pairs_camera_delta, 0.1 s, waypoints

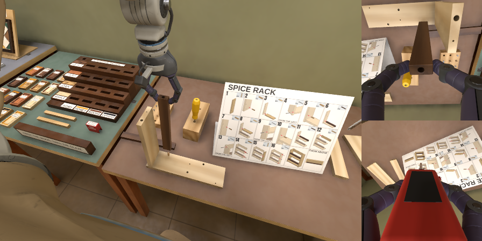R 349 -42 272, 13 49 86, -80 -47 38, 34, tips 0 -26 145, 0 25 146. L -48 -61 490, 5 60 80, -95 -21 22, 22, tips 0 19 145, 0 -20 146. Base. Camera 643, 0 -67 -74

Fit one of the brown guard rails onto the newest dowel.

R: position x=+0 y=+0 z=-1 grip=-14 thumb thumb_x=+0 thumb_y=+40 thumb_z=-20 index index_x=+0 index_y=-52 index_z=-35 | L: position x=+0 y=-1 z=+0 rotation rx=+0.2 ry=+0.6 rz=+0.3 grip=-14 thumb thumb_x=+0 thumb_y=-36 thumb_z=-21 index index_x=+0 index_y=+52 index_z=-40 | base forward=+0 left=+0 turn_left=+0.0
